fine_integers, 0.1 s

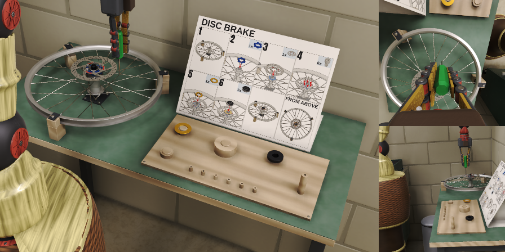R 613 -105 222, 1 1 -100, -98 20 0, 21. Base. Camera -619 -385 969, 78 4 -63, 9 -99 4
61292,-10511,22218,-19812,24254,36,2076,0,0,0

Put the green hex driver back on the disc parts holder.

58191,-16600,21653,-22269,22080,-60,1180,11,10,0
